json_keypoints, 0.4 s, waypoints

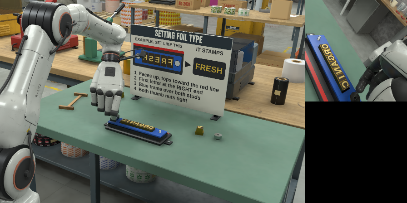R 564 -28 36, 1 2 -100, -93 -37 -2, 13, tips 25 42 155, 25 91 156, 9 61 99, -14 58 86, -31 56 78. Base. Camera -450 -522 553, 88 31 -37, 35 -94 4
{"arm": {"points": [563.3, -30.6, 156.2, 579.6, -21.4, 36.5, 548.9, -33.7, 36.0], "thumb": [25.0, 41.7, 154.8], "index": [24.6, 91.2, 156.3], "middle": [9.3, 61.0, 99.2], "ring": [-14.1, 57.9, 86.0], "little": [-30.6, 56.4, 77.8]}, "base": [0.0, 0.0, 0.000]}

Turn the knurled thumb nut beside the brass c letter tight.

{"arm": {"points": [563.1, -30.0, 157.9, 567.2, -13.9, 37.9, 557.5, -45.6, 37.9], "thumb": [24.0, 41.7, 154.8], "index": [24.5, 91.4, 156.5], "middle": [8.3, 61.9, 105.5], "ring": [-14.0, 57.9, 90.6], "little": [-29.3, 54.4, 82.6]}, "base": [-0.2, 0.0, 0.000]}
